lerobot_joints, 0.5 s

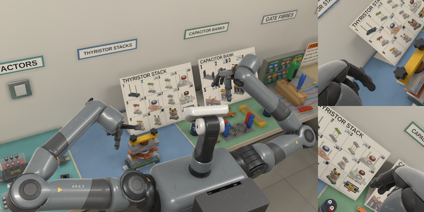R joints 11 84 29 129 86 -96 39, 460 -352 320, 0 0 -100, 100 0 0, 96, tips 17 -13 122, 29 106 124, 6 107 125, -18 107 121. L joints 116 110 -91 139 -83 64 -141, 393 164 245, 1 0 -100, -96 27 -1, 38, tips 17 -9 123, 27 -84 125, 6 -43 74, -13 -40 67. Torso joints 620. Base. Camera -465 414 1126, 70 -35 -62, -39 -92 7
{"right_j1.pos": 11.0, "right_j2.pos": 84.1, "right_j3.pos": 28.8, "right_j4.pos": 129.0, "right_j5.pos": 85.9, "right_j6.pos": -96.0, "right_j7.pos": 38.7, "right_grip.pos": 100, "right_thumb_x.pos": 16.8, "right_thumb_y.pos": -12.7, "right_thumb_z.pos": 121.9, "right_index_x.pos": 29.1, "right_index_y.pos": 105.9, "right_index_z.pos": 123.5, "right_middle_x.pos": 5.6, "right_middle_y.pos": 107.0, "right_middle_z.pos": 124.6, "right_ring_x.pos": -18.0, "right_ring_y.pos": 106.8, "right_ring_z.pos": 121.1, "left_j1.pos": 115.6, "left_j2.pos": 110.4, "left_j3.pos": -90.6, "left_j4.pos": 138.5, "left_j5.pos": -83.0, "left_j6.pos": 63.9, "left_j7.pos": -140.6, "left_grip.pos": 40, "left_thumb_x.pos": 17.0, "left_thumb_y.pos": -8.7, "left_thumb_z.pos": 123.4, "left_index_x.pos": 26.9, "left_index_y.pos": -83.8, "left_index_z.pos": 124.6, "left_middle_x.pos": 5.6, "left_middle_y.pos": -43.3, "left_middle_z.pos": 74.3, "left_ring_x.pos": -13.1, "left_ring_y.pos": -40.3, "left_ring_z.pos": 66.8, "t1.pos": 619.6, "forward.pos": 0.0, "left.pos": 0.0, "turn_left.pos": 0.0}

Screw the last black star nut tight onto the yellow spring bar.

{"done": true}
